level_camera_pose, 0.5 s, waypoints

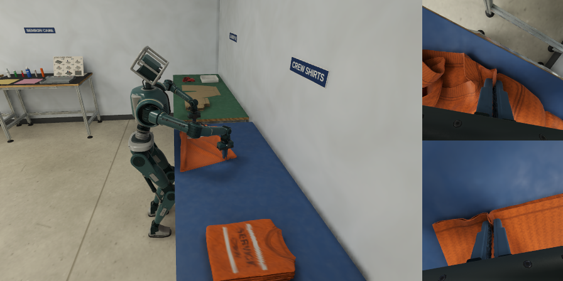R 109 933 1490, 0 100 0, -90 0 -43, 6. L -144 932 2035, 0 100 0, 93 0 37, 4. Base. Camera 1756, 1 47 88, 100 -1 0
R527733623500600500410500457006 L464733759500600500593500537004 B500500500

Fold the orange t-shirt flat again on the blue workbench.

R525720620500600500410500456001 L465719759499600500593501537001
